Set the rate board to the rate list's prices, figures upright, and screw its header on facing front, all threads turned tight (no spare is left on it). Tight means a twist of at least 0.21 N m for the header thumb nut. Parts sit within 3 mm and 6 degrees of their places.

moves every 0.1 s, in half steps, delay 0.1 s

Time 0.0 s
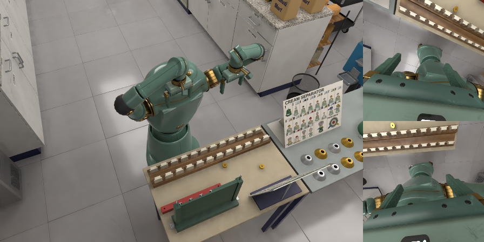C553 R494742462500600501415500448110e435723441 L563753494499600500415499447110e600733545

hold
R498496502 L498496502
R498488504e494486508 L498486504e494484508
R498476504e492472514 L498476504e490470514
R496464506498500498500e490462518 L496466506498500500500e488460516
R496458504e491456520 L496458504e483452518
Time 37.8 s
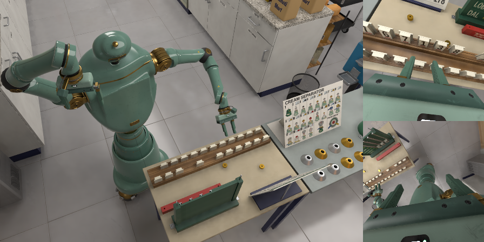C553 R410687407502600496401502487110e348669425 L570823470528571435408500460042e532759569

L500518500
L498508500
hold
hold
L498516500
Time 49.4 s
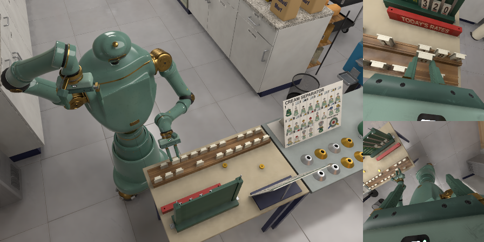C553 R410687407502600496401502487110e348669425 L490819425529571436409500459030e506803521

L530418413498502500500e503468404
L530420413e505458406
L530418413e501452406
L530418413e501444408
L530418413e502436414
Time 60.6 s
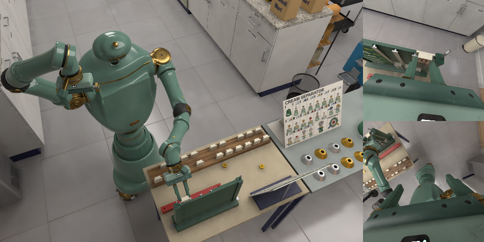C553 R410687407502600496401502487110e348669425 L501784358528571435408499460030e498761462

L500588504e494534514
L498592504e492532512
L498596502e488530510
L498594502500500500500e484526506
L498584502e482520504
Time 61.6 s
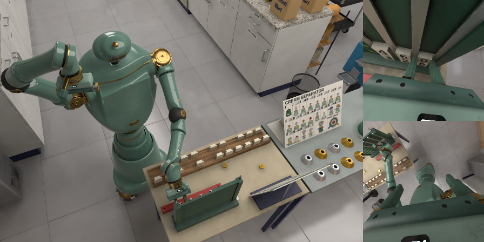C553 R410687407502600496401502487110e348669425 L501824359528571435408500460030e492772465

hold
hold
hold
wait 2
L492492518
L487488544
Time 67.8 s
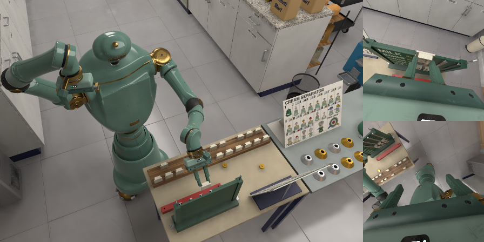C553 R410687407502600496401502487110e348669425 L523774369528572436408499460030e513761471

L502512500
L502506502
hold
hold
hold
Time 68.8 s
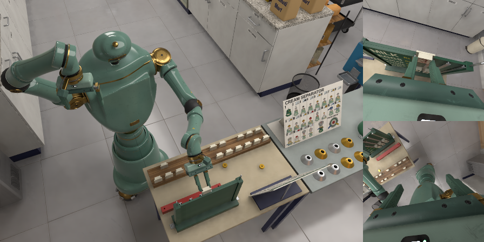C553 R410687407502600496401502487110e348669425 L524780368528571435408499460030e513763471

L500578504e496530514
L498592504e492534514
L498594502
L500588502
L498578504
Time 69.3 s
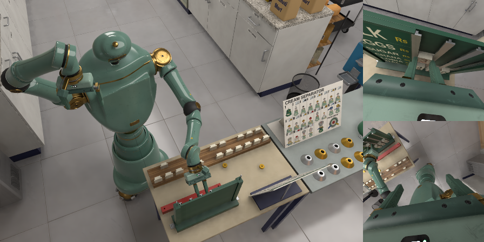C553 R410687407502600496401502487110e348669425 L523804368528571435408500460030e511771475

L498556502
L498532504
L498512504
L498504504502500500512
L498500502
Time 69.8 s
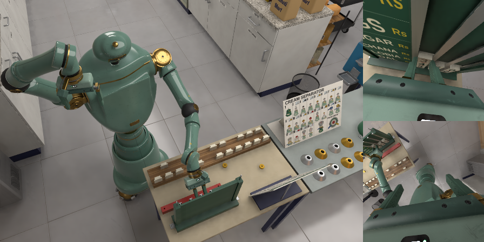C553 R410687407502600496401502487110e348669425 L523815368528571435408500460030e509775476

hold
hold
hold
hold
L492496516
L479496537
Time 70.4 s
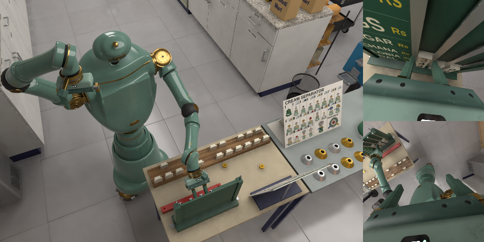C553 R410687407502600496401502487110e348669425 L523815368528571436408500460042e509775475

L458498559
L436502576e512550560
L422506584e502552560
L416508582e487550554
L412510582e477550549
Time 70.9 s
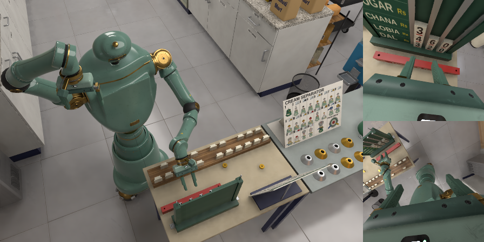C553 R410687407502600496401502487110e348669425 L510815384528571435408500460042e511786489

L410510582e471548547
L412510582e463546545
L416512580e459542545
L434522564e467534539
L455530541e479522529
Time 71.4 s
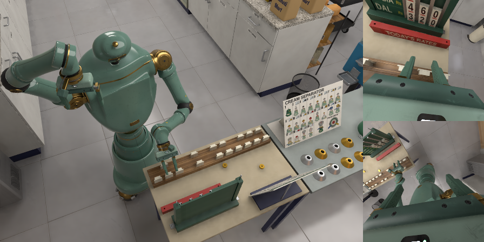C553 R410687407502600496401502487110e348668425 L484817408529570435409500460042e503799502

L477528519
L492518506
L500508502
L500504502
hold
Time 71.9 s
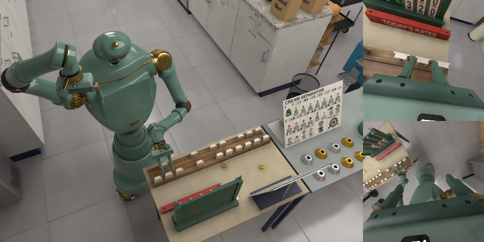C553 R410687407502600496401502487110e348669425 L480823412529571435409500459042e500802507

hold
hold
L500514500
L500532500
L500540502
L500536502
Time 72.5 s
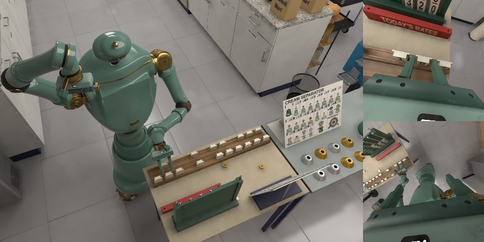C553 R410687407502600496401502487110e348669425 L480826412529571435409500459042e500802507

L500520502
hold
L500500500
L500500500500500500477
hold
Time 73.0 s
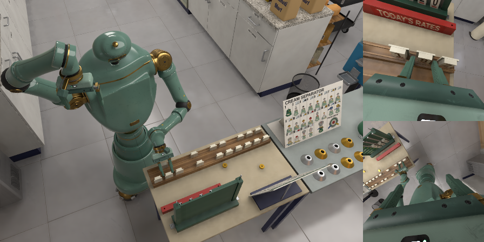C553 R410687407502600496401502487110e348669425 L480831412529571435409500460042e500803509

hold
hold
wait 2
L500482500
L502460498e504494488
L510434482e503488472
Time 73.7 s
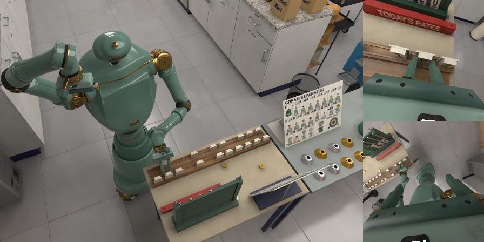C553 R410687407502600496401502487110e348669425 L480830412529571435409500460030e500803509

L523412463e501482454
L533408447e502474440
L540412437e506464432
L546410433e510456428
L544412433e510450432
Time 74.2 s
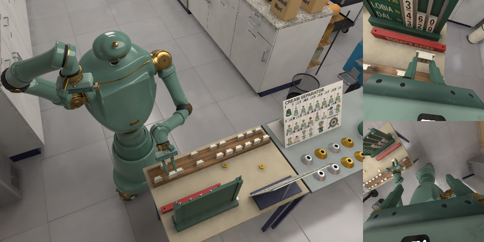C553 R410687407502600496401502487110e348669425 L487808401529571436409500459030e502796495

L544412433
L544410433
L544412433
L546416431
L548430429
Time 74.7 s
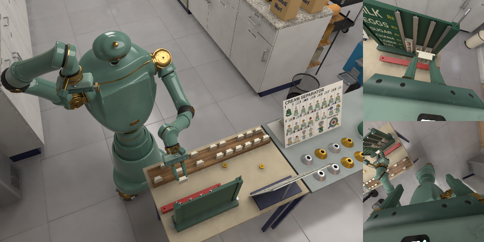C553 R410687407502600496401502487110e348669425 L500785382528571436409500459030e504780477

L548448429
L542472437
L535494451
L519508473
L508510492
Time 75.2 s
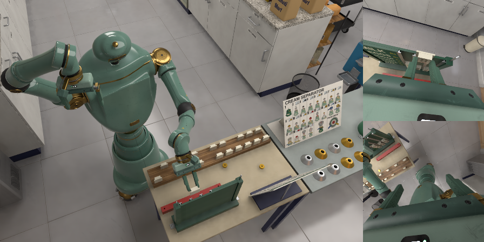C553 R410687407502600496401502487110e348669425 L512774364528572436408500460030e504762465

L502508500
hold
L500502502
hold
hold
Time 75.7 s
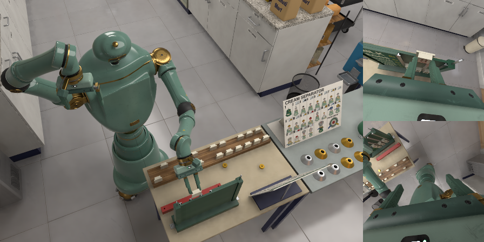C553 R410687407502600496401502487110e348669425 L513776363528571436408500460030e504762465

hold
L498508500
L498518500e504506506
L498530500e506510508
L500540500
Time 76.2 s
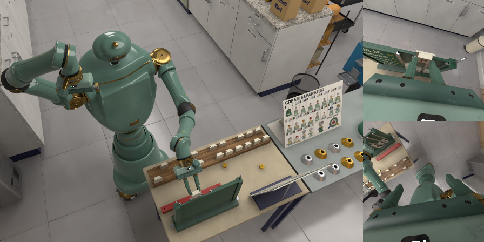C553 R410687407502600496401502487110e348669425 L512779363528571436409500460030e504763465

L498560500
L498576502
L498588502
L498594502
L498588502
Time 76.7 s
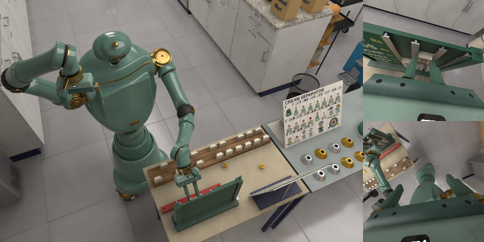C553 R410687407502600496401502487110e348669425 L512799363528571436409500460030e503770469

L498576502
L498554502
L498532502
L498514502
L500502502500500500512
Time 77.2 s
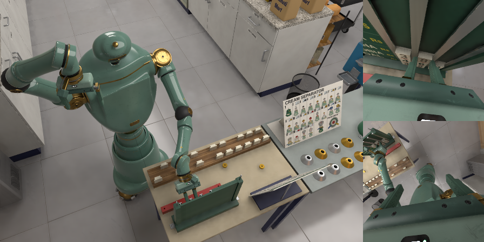C553 R410687407502600496401502487110e348669425 L512815363528571435408500460030e500775470

hold
hold
hold
hold
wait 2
L495502520
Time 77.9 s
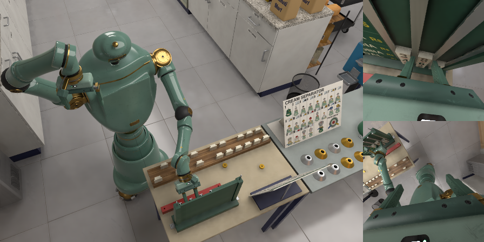C553 R410687407502600496401502487110e348669425 L512815363528571436408500460042e500775471

L495506544e525532539
L518510574e546542567
L545510595e560546588
L565508602e565536596
L577506602e567522600
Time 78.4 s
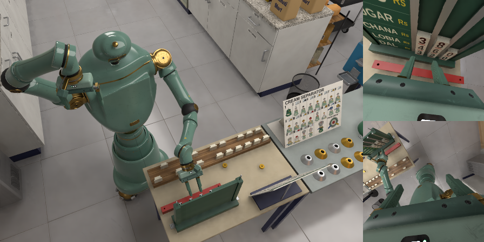C553 R410687407502600496401502487110e348669425 L516816378529571435408500460042e509784484

L579504600e563508600
L581504600
L581504600
L583506602
L583504602
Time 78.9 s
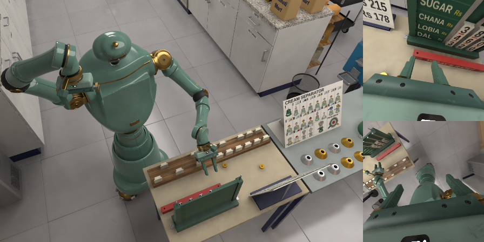C553 R410687407502600496401502487110e348669425 L539817408529571435409500460042e525786512

L583502602
L581504602
L579504598
L581504598
L583502602
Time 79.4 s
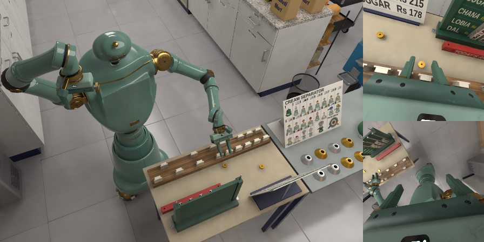C553 R410687407502600496401502487110e348669425 L561818436529571435408500460042e535776540

L583502602
L583502600
L583504600
L579504598
L581504598
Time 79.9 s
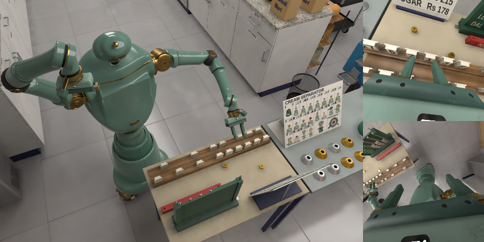C553 R410687407502600496401502487110e348669425 L581819461528571435408500460042e539755559

L579506596
L558524570
L533544541
L514542518
L502530504
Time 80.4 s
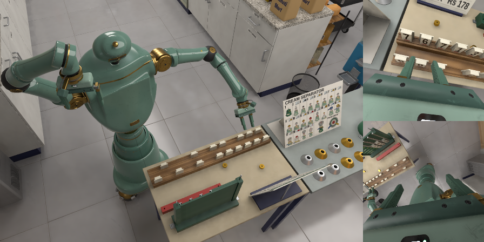C553 R410687407502600496401502487110e348669425 L598826483528571435408500461042e538751564

L498514500
L498506500
hold
hold
hold
L500514500
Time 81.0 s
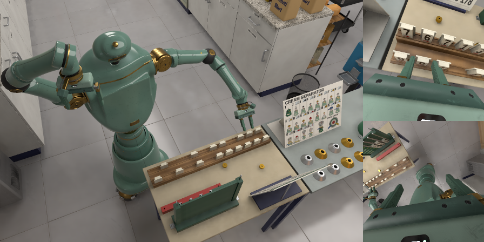C553 R410687407502600496401502487110e348669425 L598829483528571435408500461042e537755563

L500530500
L500538498
L500534500
L500520500
L500506500
